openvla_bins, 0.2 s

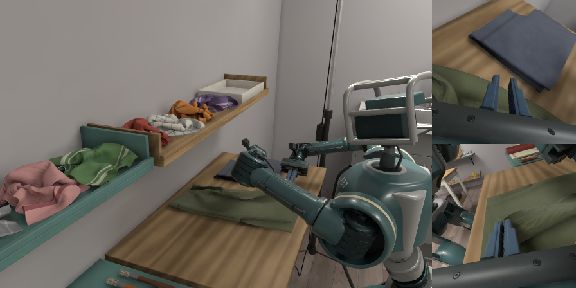R 300 154 1467, -38 58 -72, -92 -14 37, 4. L 128 117 1494, -9 37 93, 99 -3 10, 16. Base. Camera 1509, 1 -94 -33

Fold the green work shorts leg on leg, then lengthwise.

128 128 128 128 128 128 6 116 131 112 120 133 128 53 128 128 128
